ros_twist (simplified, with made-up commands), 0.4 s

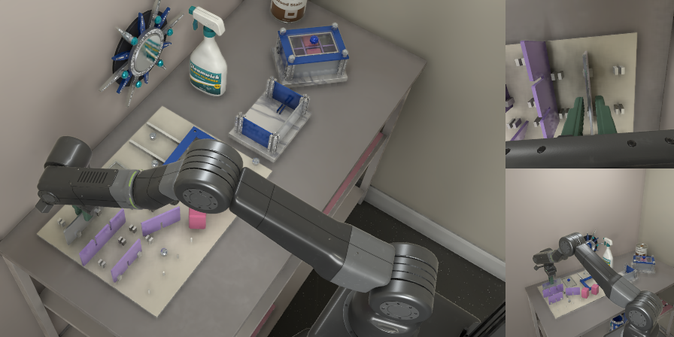R 750 174 68, 0 0 -100, 100 2 0, 15. Base. Camera 78 642 1445, 26 -49 -83, -82 -57 8

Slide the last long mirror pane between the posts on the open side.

twist: {linear: {x: 0.000, y: 0.000, z: 0.000}, angular: {x: 0.00, y: 0.00, z: 0.00}}
gripper: {position: 0.000}
cmd_vel: {linear: {x: 0.000, y: 0.000}, angular: {z: 0.000}}
